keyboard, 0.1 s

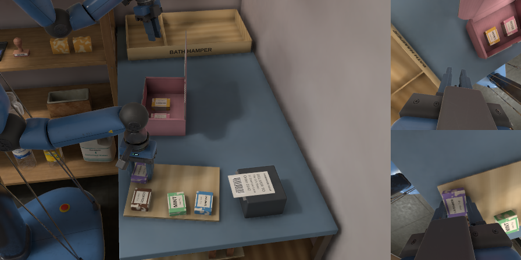R -145 877 728, 0 100 0, 99 0 -16, 46. L -138 728 1260, 20 97 -16, -61 -1 -79, 22. Base. Camera 902, 1 69 72, 100 -2 0

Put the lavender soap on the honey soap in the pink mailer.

R> r6 e1 x6
